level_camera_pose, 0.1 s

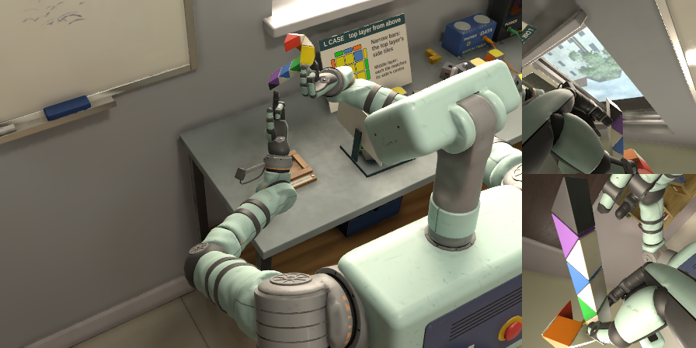R 92 689 1000, -28 -94 -19, -32 28 -91, 12, tips 13 22 105, 13 55 105, 5 38 52. L 26 783 992, -10 -99 2, -23 1 -97, 32, tips 12 -8 105, 13 -70 106, 5 -37 63. Base. Camera 1850, 0 71 71, 100 0 0
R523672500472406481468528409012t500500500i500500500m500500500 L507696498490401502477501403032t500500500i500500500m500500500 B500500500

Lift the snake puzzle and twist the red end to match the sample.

R522669498481402490474515405000t500512497i502488496 L505695500481402500479504402033m500500499
